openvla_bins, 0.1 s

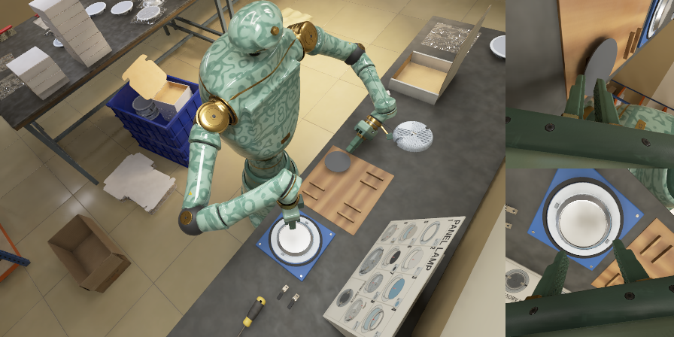R 123 158 968, 16 54 83, -15 -81 56, 60. L 409 -81 1235, -57 76 32, -61 -12 -78, 13. Base. Camera 1087, -17 -54 -83

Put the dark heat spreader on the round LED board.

128 128 128 128 128 128 139 125 132 129 128 128 128 31 128 128 128
